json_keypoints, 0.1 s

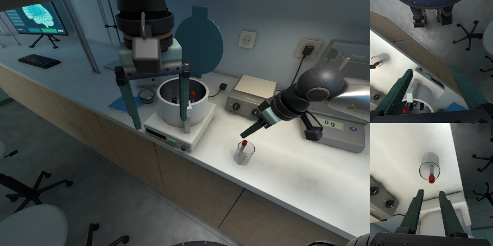R 381 -303 151, 35 12 -93, -31 95 1, 32. L 346 -32 307, 0 0 -100, 0 100 0, 80. Camera 118 -21 514, 69 -18 -70, -26 -97 0
{"right": {"points": [338.8, -317.6, 262.3, 388.7, -327.7, 150.5, 372.6, -278.1, 151.0]}, "left": {"points": [346.0, -32.3, 426.8, 345.9, 17.6, 306.8, 346.0, -82.4, 306.8]}}

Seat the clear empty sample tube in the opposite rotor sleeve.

{"right": {"points": [338.1, -318.5, 250.9, 388.1, -328.1, 139.2, 372.1, -278.6, 139.8]}, "left": {"points": [346.1, -32.2, 426.7, 346.1, 17.8, 306.7, 346.2, -82.2, 306.7]}}
